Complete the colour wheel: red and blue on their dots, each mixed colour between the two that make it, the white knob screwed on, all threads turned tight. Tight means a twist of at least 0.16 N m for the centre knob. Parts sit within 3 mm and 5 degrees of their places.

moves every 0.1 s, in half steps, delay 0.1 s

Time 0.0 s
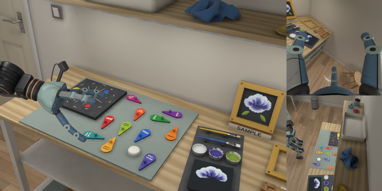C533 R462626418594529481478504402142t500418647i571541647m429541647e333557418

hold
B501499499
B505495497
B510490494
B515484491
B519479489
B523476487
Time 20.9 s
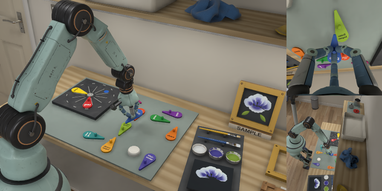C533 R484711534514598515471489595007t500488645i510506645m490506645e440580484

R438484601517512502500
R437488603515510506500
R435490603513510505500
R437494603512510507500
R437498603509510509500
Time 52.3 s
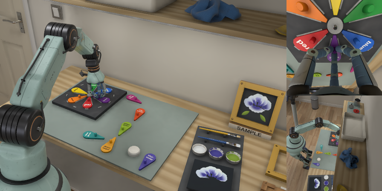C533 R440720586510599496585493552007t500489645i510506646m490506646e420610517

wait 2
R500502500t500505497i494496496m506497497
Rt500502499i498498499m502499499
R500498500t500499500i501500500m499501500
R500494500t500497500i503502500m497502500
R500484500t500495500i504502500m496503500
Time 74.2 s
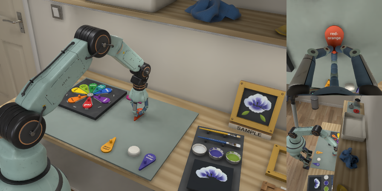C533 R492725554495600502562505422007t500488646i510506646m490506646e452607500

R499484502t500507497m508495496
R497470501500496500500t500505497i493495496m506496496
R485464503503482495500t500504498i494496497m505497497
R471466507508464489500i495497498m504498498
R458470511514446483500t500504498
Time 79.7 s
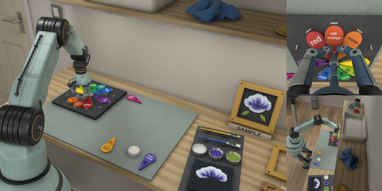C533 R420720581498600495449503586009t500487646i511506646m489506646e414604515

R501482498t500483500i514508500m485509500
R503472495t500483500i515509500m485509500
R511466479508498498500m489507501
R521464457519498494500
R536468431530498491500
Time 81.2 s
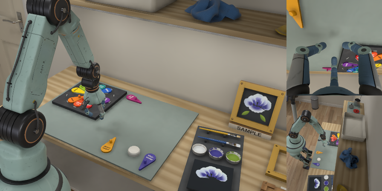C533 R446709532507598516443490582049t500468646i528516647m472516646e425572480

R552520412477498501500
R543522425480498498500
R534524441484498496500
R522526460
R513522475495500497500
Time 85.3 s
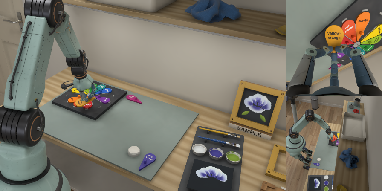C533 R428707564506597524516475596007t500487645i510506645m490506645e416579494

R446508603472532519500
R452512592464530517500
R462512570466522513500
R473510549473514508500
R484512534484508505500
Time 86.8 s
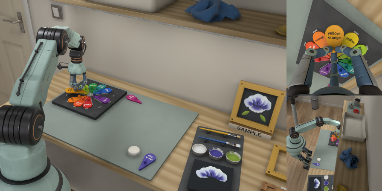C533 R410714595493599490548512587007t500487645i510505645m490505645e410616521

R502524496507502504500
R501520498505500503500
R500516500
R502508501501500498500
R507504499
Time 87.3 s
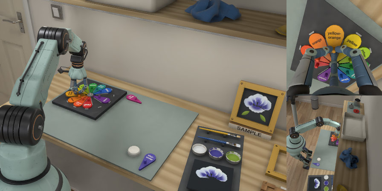C533 R411719594491599494548510587007t500487645i510505645m490505645e411615521

R512502500499500497500
R509504500500500496500
R502506501501500494500
R498504499501500494500
R498502499500500496500
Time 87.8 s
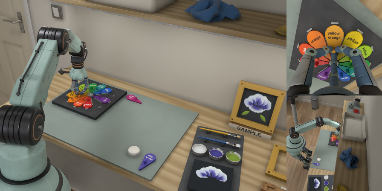C533 R412720594495600495549507587007t500487645i510505645m490505645e411616521

R498502499499500497500
hold
R500502500
hold
Rt500505498i495496497m505497497
Rt500502499i498499499m502499499
R500500500t500499500i501501500m499501500
R500498500t500497500i503502500m497501500
R500494500t500495500i504502500m496502500
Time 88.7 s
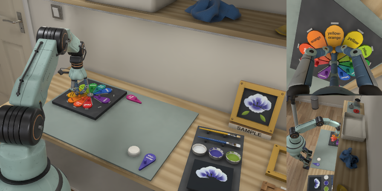C533 R412720594497600494549507587009t500487645i510506645m490506645e410616521

R500480500t500482501i516509501m483509501
R503468499503502499500t500484501
R520466497513506498500i512507501
R540466494525512496500
R559472491541520492500m498502500
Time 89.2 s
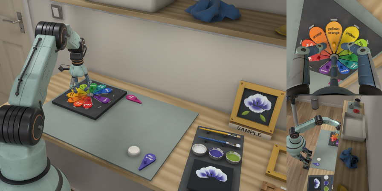C533 R415713594498600501552500586045t500469646i526515646m473515646e411610518

R575478491553524490500t500499500i501501500
R590484490549526493500
R605488491540530494500i501500500
R613494493524532497500
R615500494511530501500
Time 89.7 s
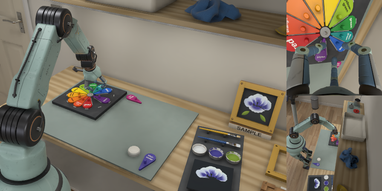C533 R440708592510591540570465563048t500468646i528516646m472516646e419592505

R617504495505530503500
R614508496502530505500
R613512498488530509500
R609514500475528516500
R595518502465524522500
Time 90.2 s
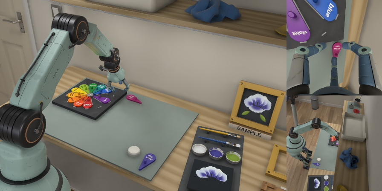C533 R472710591515593533587472541048t500468646i528516646m472516646e433598505

R577520501464520524500
R556520501472514519500
R538516500480510512500
R524514502490506506500
R516516500496502503500
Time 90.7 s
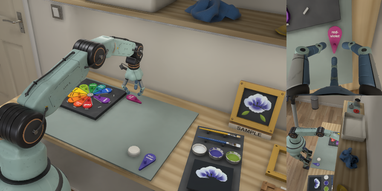C533 R488716590501600507595497531048t500468646i528516646m472516646e446625513

R512516500497500501500
R504512500
R502506501
hold
R500500500
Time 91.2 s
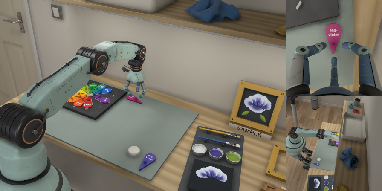C533 R490719590500600505595498531048t500468646i528516646m472516646e447633514

hold
hold
R497512501502502501500t500511500i490495500m509494500
R496524500502504501500
R496528500500504500500t500511500i490494500m510494500
R497524501t500512500i490494500m510494500
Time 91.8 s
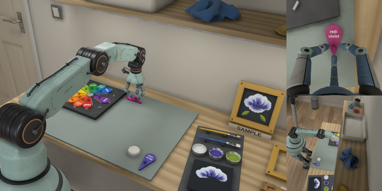C533 R489722590500600506596499529031t500477646i520512647m479512646e447634514

R500518500500502500500t500508500m508496500
R500510500t500503499i495497498m505498498
R500504500t500503500i496498500m504498500
Rt500502499i497498499m503498499
Rt500506498i494496497m506496497
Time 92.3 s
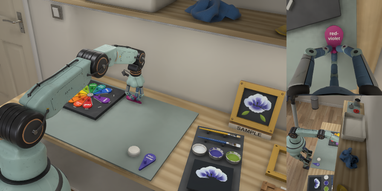C533 R489725590500600506596499528011t500486646i512507646m488507646e447636515

Rt500501500i499499500m501500500
Rt500503499i496498498m504498498
Rt500506497i492496496m507496496
R500498500t500507496i490494494m509494495
R500486500
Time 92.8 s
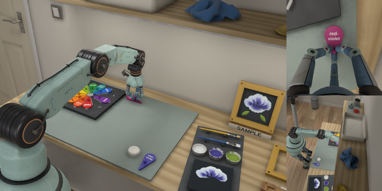C533 R489725590500600506596498528008t500488646i510506646m490506645e447636515

R498470499500498500500i491495495
R490456497502486496500
R482446495507472490500m508496496
R471448491514454483500
R463456489520438477500
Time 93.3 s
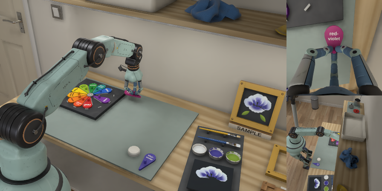C533 R487715590504599510590492542007t500488645i510506645m490506645e445624513

R457464488519430474500
R455472487515430472500
R452478488509428471500
R452480488504428472500
R450484487496426473500
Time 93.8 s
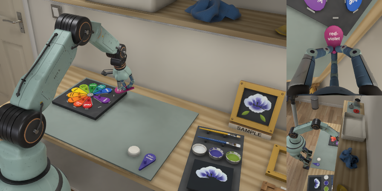C533 R475706587515594531540466585007t500488645i510506645m490506645e436598504

R449486488491426475500
R451490489487428477500
R448492490485426478500
R448494490485426478500
R448498490486426479500
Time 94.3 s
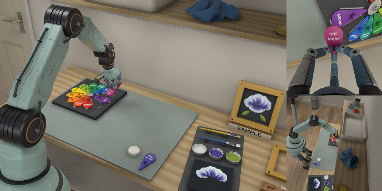C533 R462703584514593533475471592007t500488645i510506645m490506645e429589500

R449500488483426481500
R451502489479426484500
R452506492472428489500
R454510493464430494500
R457516495460432499500
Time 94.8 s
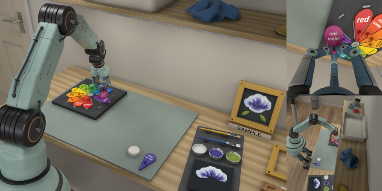C533 R447704581508598520414497550007t500488645i510506645m490506645e424588501

R461518497460436503500
R465520497465444506500
R471522498472458505500
R481526497482476504500
R486528497490490501500
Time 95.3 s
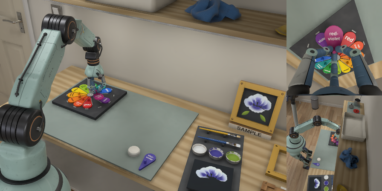C533 R437709579502600490400502502007t500488645i510506645m490506645e421600511

R492522498
R497514501
hold
R500504500
hold
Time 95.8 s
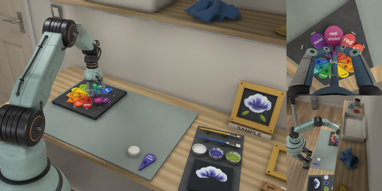C533 R436713579502599488400501500007t500488645i510506645m490506645e421604514

R500500500
Ri492495495m508494495
hold
hold
R499512502
R499522502
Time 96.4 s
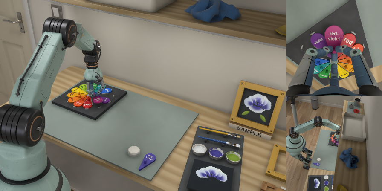C533 R436713579502599488400501500007t500488645i510505645m490505645e421604514

R499524502
R499520502501502498500
R500516500
R499510502502500501500
R497504505
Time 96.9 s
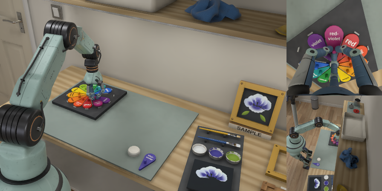C533 R436719579502599488400502501007t500488645i510505645m490505645e421608516

R495502509504500502500
R496502507505500503500
R499504502505500503500
R500502500505500503500
R501502498
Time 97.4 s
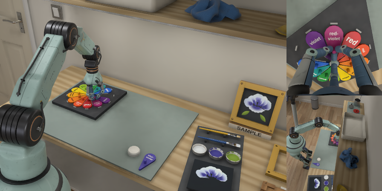C533 R435720581500600492400500500007t500488645i510505645m490505645e421608516

hold
hold
hold
R500498500t500503498i496497498m504498498
Rt500501500i499500500m501500500
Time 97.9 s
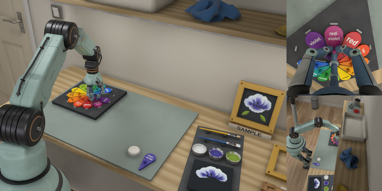C533 R435720581499600493400499500007t500488645i510505645m490505645e421607515

R500496500t500498500i502501500m498501500
R500492500t500496500i503502500m496502500
R500482500t500489500i510506500m490506500
R502470496502502501500t500482501i516510501m484509501
R510468482505518498500
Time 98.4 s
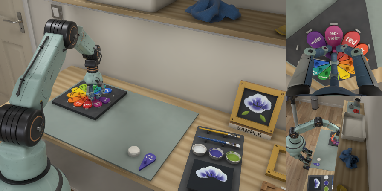C533 R435718581499600493400499500017t500483646i514508645m486508645e421606514

R517474468512536495500m491505501
R524478456517554493500
R530482446523570496500
R533486440523574499500
R537488436522578501500
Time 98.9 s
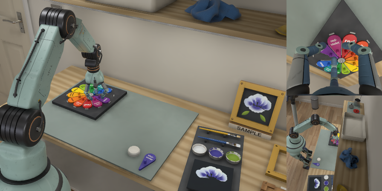C533 R439712573502600504405501532048t500468647i527516647m472515646e423591504

R538492434519578503500m500501500
R538494434517576507500
R539494432515578510500
R540496431511578513500
R540498431507578513500
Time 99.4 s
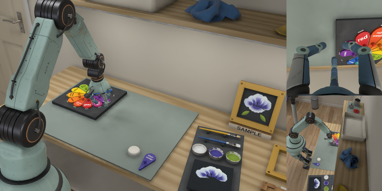C533 R451709554509597521459485590048t500467647i528516647m472516647e426579490

R542498432504580514500
R543498430504578514500
R541500429504578514500
R543500430504578514500
R543500430502578513500
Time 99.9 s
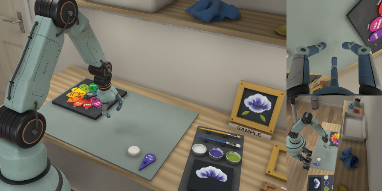C533 R461708537511597519525478594048t500467647i528516647m472516647e430574481

R543502430502578513500
R543502430503576511500
R544504428503578511500
R542504427503578511500
R544506428503580511500
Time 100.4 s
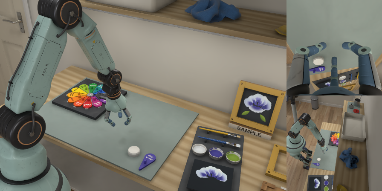C533 R473708517512598514585482550048t500467647i528516647m472516647e434572474

R544506428504580509500
R544508428504578509500
R544508428504578509500
R543510430506576510500
R543512430509576509500
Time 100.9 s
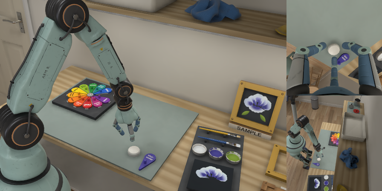C533 R486710495511599510595493469048t500467647i528516647m472516647e441572468

R541514429510578507500
R540516431510576507500
R533518443510562507500
R526516457509546505500
R518518467506526501500
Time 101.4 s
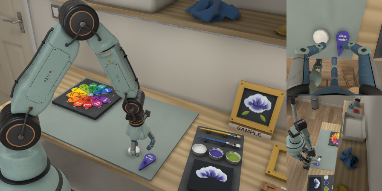C533 R496714476509599512552506415048t500467647i528516647m472516647e451575460

R512518477503508499500
R508514486
R503510495
R501506498
R500504500500500500500
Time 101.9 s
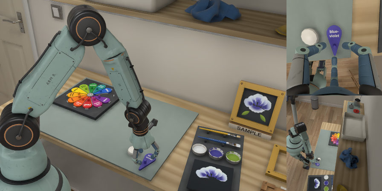C533 R500718471510598514542509409048t500467647i528516647m472516647e456578458

hold
hold
hold
R502510501500498500500t500512500i490494500m510494500
R503520504500496500500
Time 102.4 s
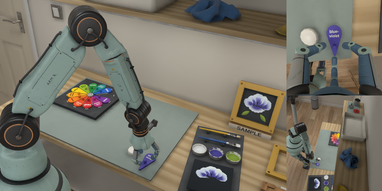C533 R500719471510598514542509410048t500468647i528516647m472516647e456578458

R503524504t500512500i490494500m510494500
R504520502500498500500t500512500i489494500m511493500
R502514501t500503499i497498499m503498499
R500508500t500506497i492495496m508495496
R500504500t500501499i498499499m502499499
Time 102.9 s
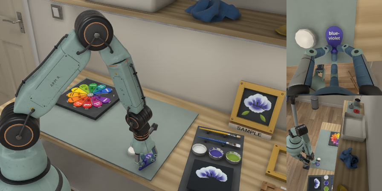C533 R500724471510598514544509410016t500484646i514508646m486508646e460582459

Rt500505499i495497498m505497498
Rt500506498i493496497m507496497
Rt500508497i491495496m509495496
hold
hold
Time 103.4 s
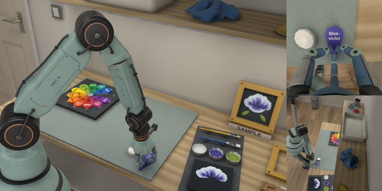C533 R500725471510598514544509410007t500488645i510506645m490506645e461582459

R500486500
R498470504500498500500
R492462514497484496500
R486460529494466494500
R480466541490446493500
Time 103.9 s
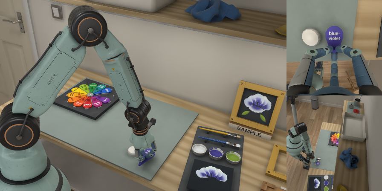C533 R500719473510598514548507413007t500488645i510506645m490506645e456578459

R476472548488430489500
R476476553486420488500
R474478556486420488500
R473482558489420487500
R473484558491420488500
